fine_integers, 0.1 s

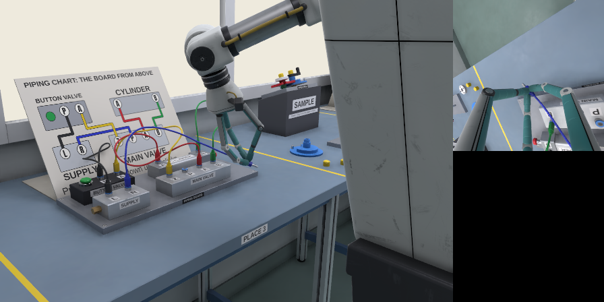R 606 -404 877, -8 -38 -92, 73 61 -31, 2, tips 0 -4 195, 9 2 197, -9 2 197. Base. Camera -70 268 1187, 71 -64 -29, -67 -75 1
60636,-40447,87741,12233,27423,-5912,155,0,-354,19480,888,191,19700,-875,160,19706,0,0,0

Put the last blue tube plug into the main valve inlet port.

61678,-39020,88817,13650,26181,-3465,1409,0,662,19083,-1500,-813,18598,1514,-864,18602,-7,1,-2
